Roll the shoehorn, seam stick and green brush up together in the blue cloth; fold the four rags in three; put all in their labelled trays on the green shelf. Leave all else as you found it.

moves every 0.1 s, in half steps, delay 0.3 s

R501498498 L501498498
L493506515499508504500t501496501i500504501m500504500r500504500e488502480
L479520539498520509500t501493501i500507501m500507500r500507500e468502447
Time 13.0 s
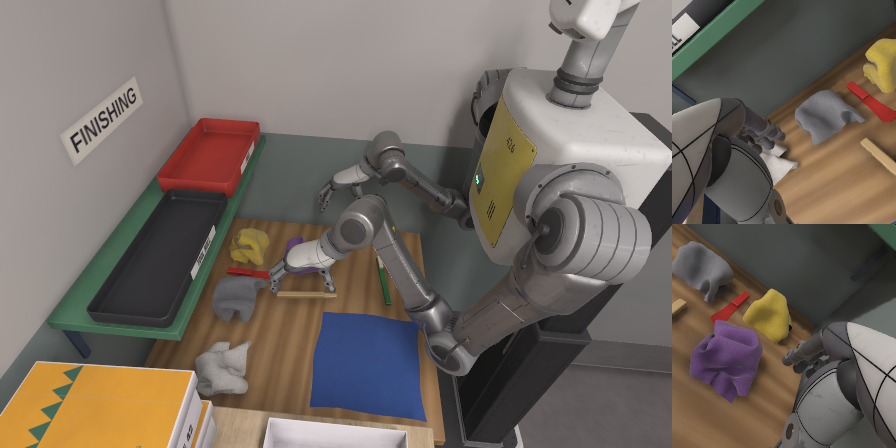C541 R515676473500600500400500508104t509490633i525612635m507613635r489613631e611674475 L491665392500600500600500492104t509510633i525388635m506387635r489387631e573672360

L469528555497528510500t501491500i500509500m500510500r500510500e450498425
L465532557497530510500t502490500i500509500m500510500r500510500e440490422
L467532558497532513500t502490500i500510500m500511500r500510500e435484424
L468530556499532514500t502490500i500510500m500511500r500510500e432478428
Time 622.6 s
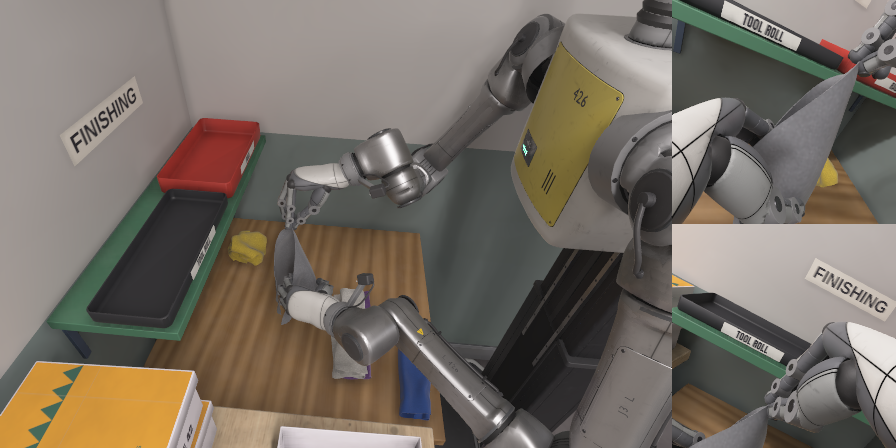C541 R485623396461591484408462507000t517545635i526554636m506551635r489551631e566636465 L493657386499550587600503500035t514475634i524424635m506423635r489423631e589639288

Rt502520492 L502498501
Rt502521492
Rt502521492
Rt502520492
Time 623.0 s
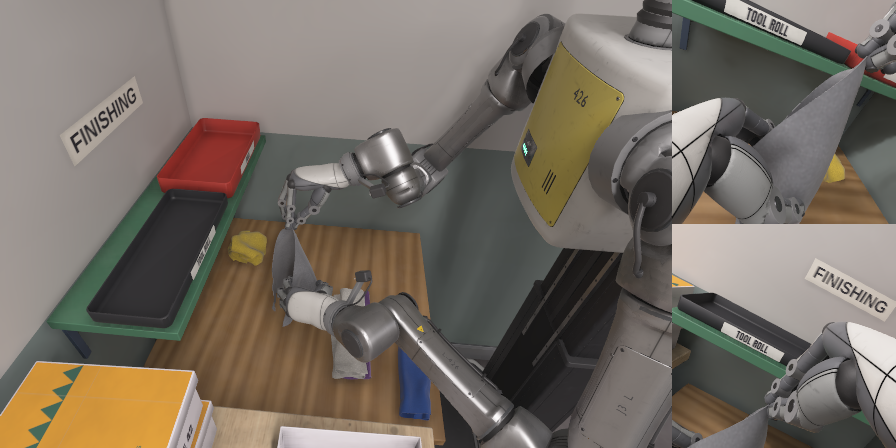C541 R485623396461591484408462507000t517545635i526554636m506551635r489551631e566636465 L493658386499553585600500501035t514475634i524424635m506423635r489423631e589639289

Rt502520492
Rt502521492
Rt502521492
Rt502520492
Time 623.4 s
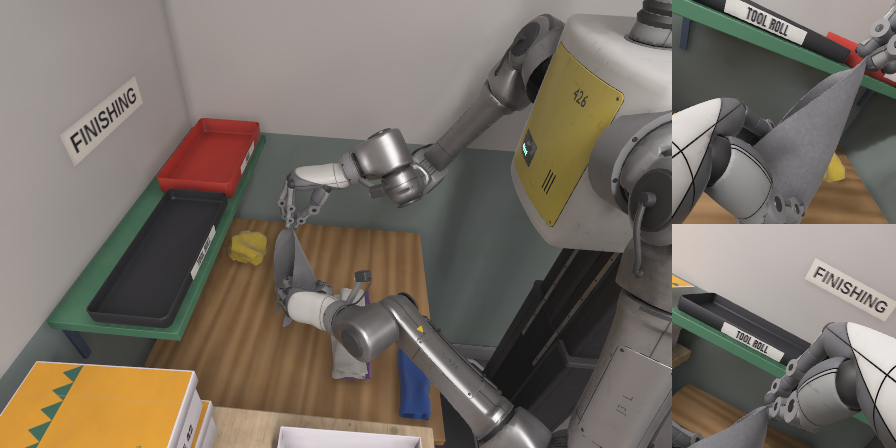C541 R485623396461591484408462507000t517545635i526554636m506551635r489551631e566636465 L493658386499553585600500501035t514475634i524424635m506423635r489423631e589639289

Rt502520492
Rt502521492
Rt502521492
Rt502520492
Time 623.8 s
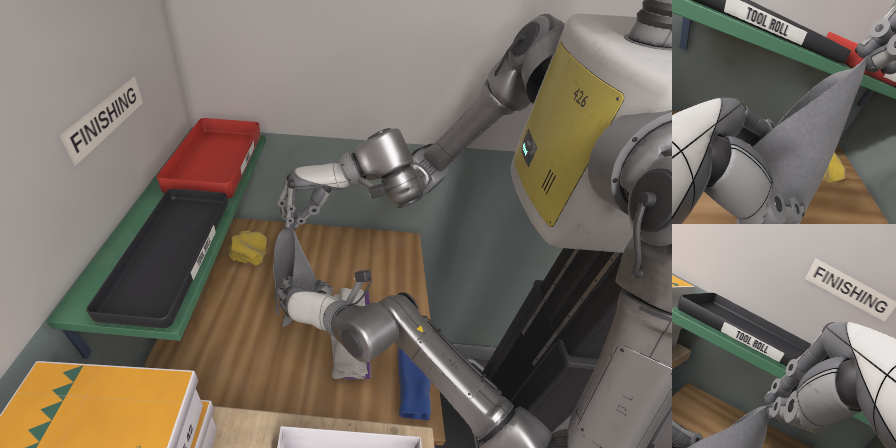C541 R485623396461591484408462507000t517545635i526554636m506551635r489551631e566636465 L493658386499553585600500501035t514475634i524424635m506423635r489423631e589639289

Rt502520492
Rt502521492
Rt502521492
Rt502520492
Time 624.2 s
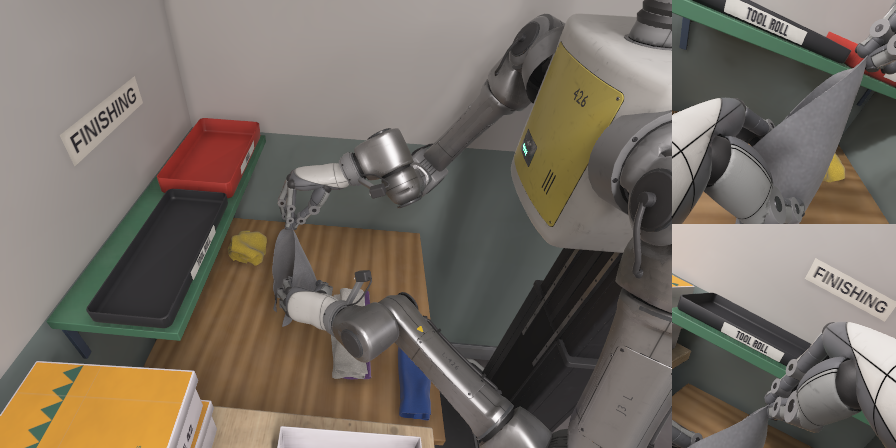C541 R485623396461591484408462507000t517545635i526554636m506551635r489551631e566636465 L493658386499553585600500501035t514475634i524424635m506423635r489423631e588639289

Rt502520492
Rt502521492
Rt502521492
Rt502520492
Rt502520492
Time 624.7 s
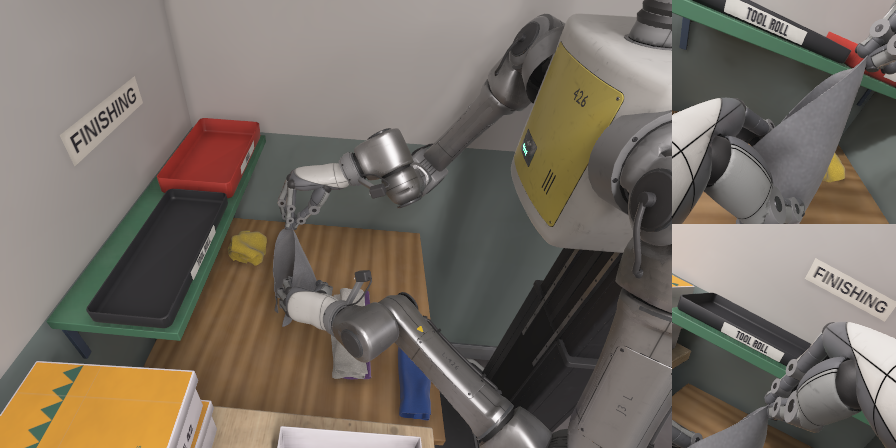C541 R485623396461591484408462507000t517545635i526554636m506551635r489551631e566636465 L493658386499553585600500501035t514475634i524424635m506423635r489423631e588639289

Rt502521492
Rt502521492
Rt502520492 L500504497t501496500i500502500m500503500r500504500
Rt502520492 L497514490497500500500t501494500i500504500m500504500r500505500
Rt502521492 L495520483494498501500m500504500r500505500
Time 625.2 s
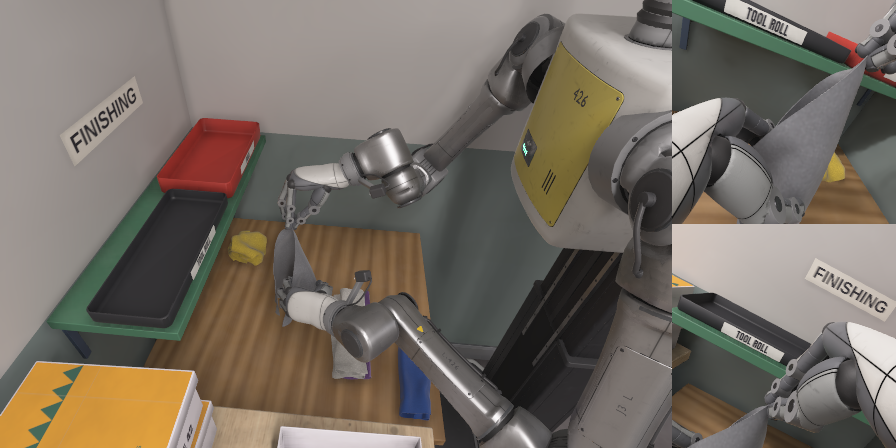C541 R485623396461591484408462507000t517545635i526554636m506551635r489551631e566636465 L493658386499553585600500501035t514475634i524424635m506423635r489423631e588639289

Rt502521492 L495522481t501496500i500504500m500504500r500505500
Rt502520492 L496522482496498499500i500504500m500504500
Rt502520492 L496520482494496501500t500498499i500501500m500501500r500504500
Rt502521492 L496518482494496501500t501491497i500504499m500502499r500503500
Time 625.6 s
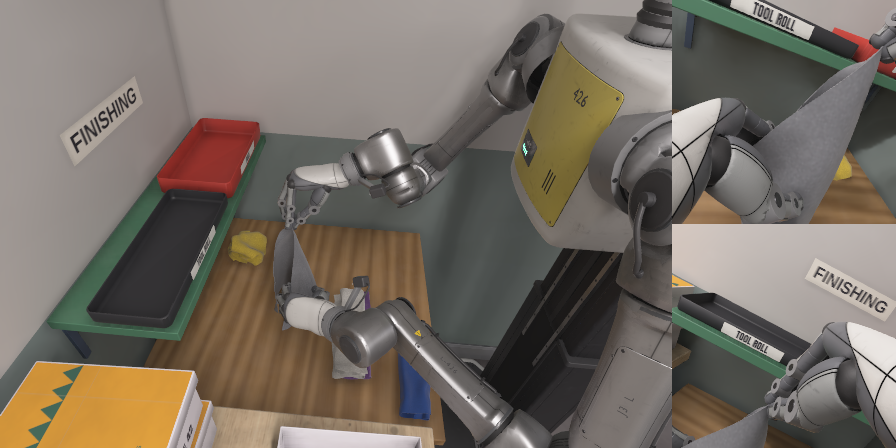C541 R485623396461591484408462507000t517545635i526554636m506551635r489551631e566636465 L492661383498555583600500502026t515469634i524427635m506427635r489428631e588639288

Rt502521492 L498514483496498499500t501485496i499507498m500503499r500503500
Rt502520492 L498512483496498499500t501485496i499508498m500504499
Rt502520492 L498510483494498501500t500491497
Rt502521492 L500508484494498501500t499497499m500502500r500502500
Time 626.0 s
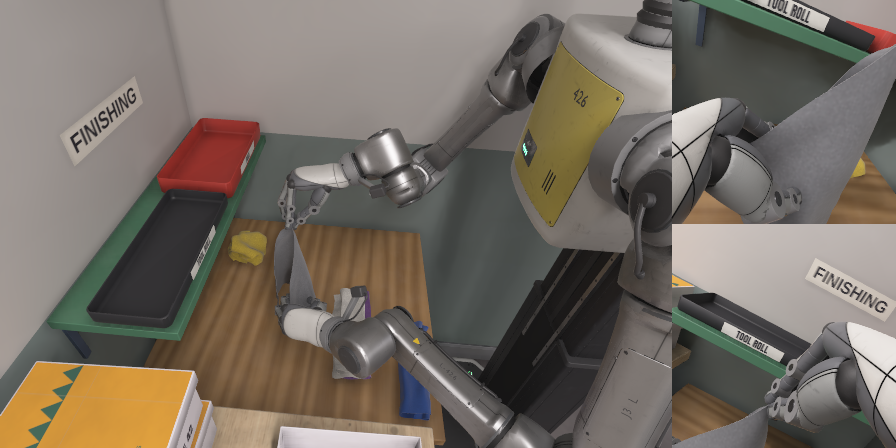C541 R485623396461591484408462507000t517545635i526554636m506551635r489551631e566636465 L491666379497558582600500504015t517463632i524432635m506430634r489433631e590639287

Rt502521492 L500506487494496501500t498502501i501500500
Rt502520492 L500504487t498505503i501498501m500500501r500502500
Rt502520492 L500502487t498506502
Rt502521492 L500500487t499505502r500502500
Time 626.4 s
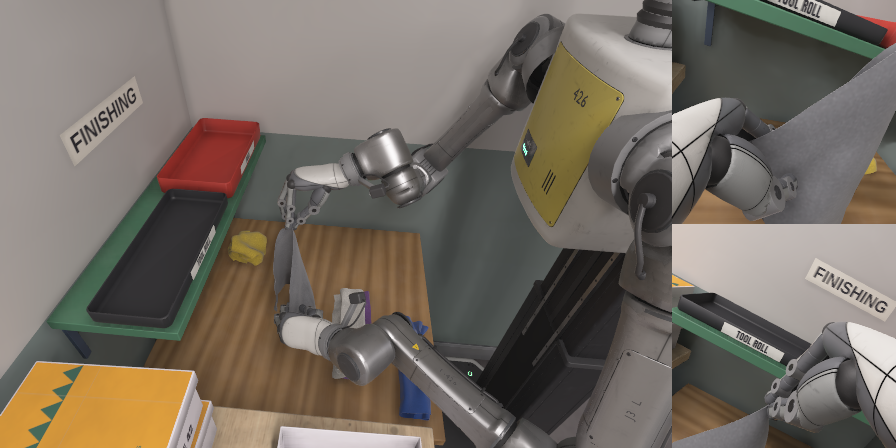C541 R485623396461591484408462507000t517545635i526554636m506551635r489551631e566636465 L490668376496560580600500505001t518453630i524437633m506434634r489434631e590638286

Rt502521492 L500498487t499503501i500499501
Rt502520492 L501498488t499503501i500499501
Rt502520492 L500498490r500501500
Rt502521492 L501498493
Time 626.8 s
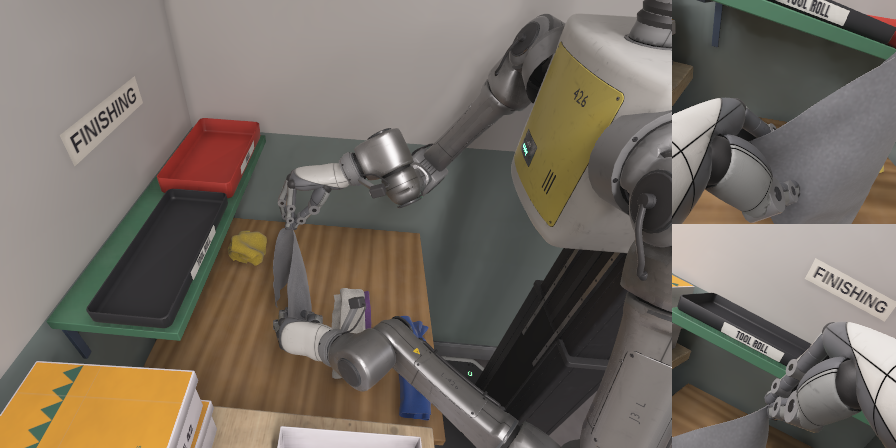C541 R485623396461591484408462507000t517545635i526554636m506551635r489551631e566636465 L490669373495561579600500506008t517459633i525435634m506434635r489437631e591638285

Rt502521492 L501498496
Rt502520492
Rt502520492 Lt499506500i500497500m500498500r500492500
Rt502521492 Lt499506500
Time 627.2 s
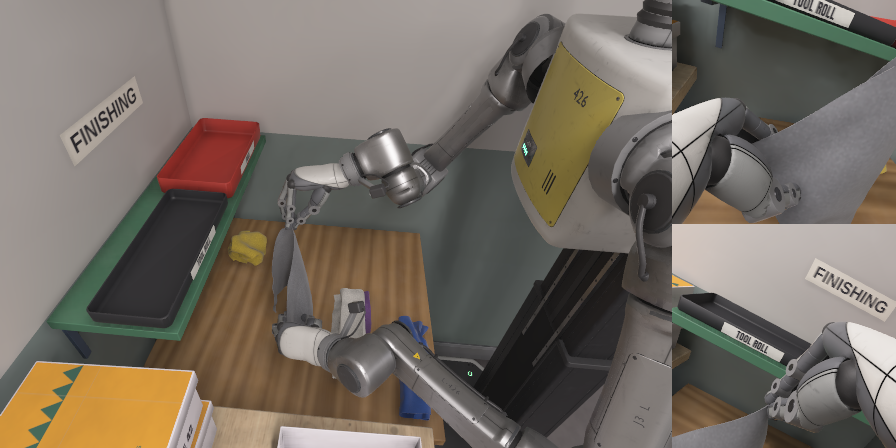C541 R485623396461591484408462507000t517545635i526554636m506551635r489551631e566636465 L489669370495561579600500506011t517461634i525434635m506434635r489438631e591637283

Rt502521492 Lt499505500r500494500
Rt502520492
Rt502520492
Rt502521492
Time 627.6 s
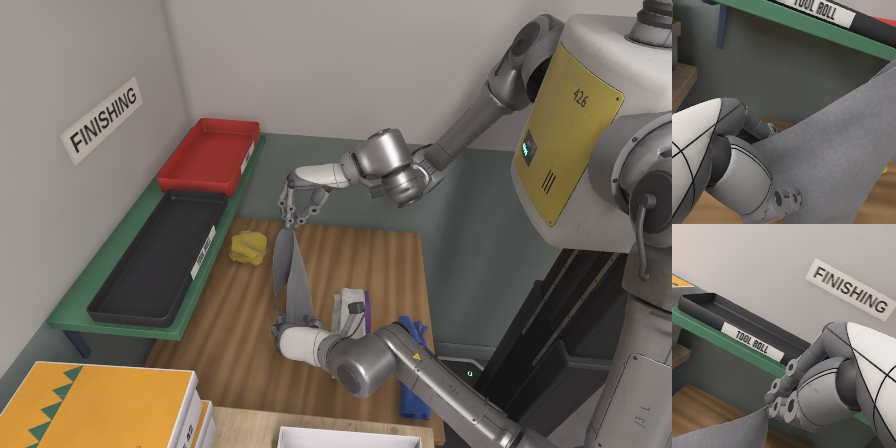C541 R485623396461591484408462507000t517545635i526554636m506551635r489551631e566636465 L489669370495561579600500506018t516467634i525432635m506432635r489431631e591636283

Rt502521492
Rt502520492
Rt502520492
Rt502521492
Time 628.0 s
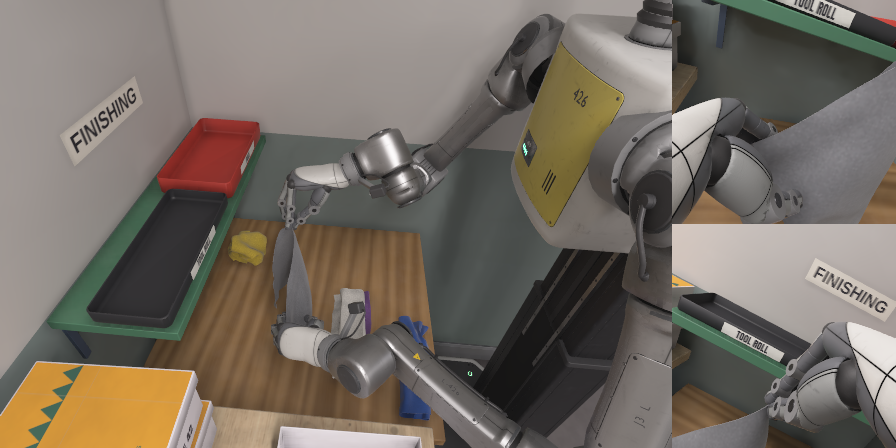C541 R485623396461591484408462507000t517545635i526554636m506551635r489551631e566636465 L489669370495561579600500506020t516468634i525432635m506432635r489431631e591636283

Rt502521492
Rt502520492
Rt502520492
Rt502521492
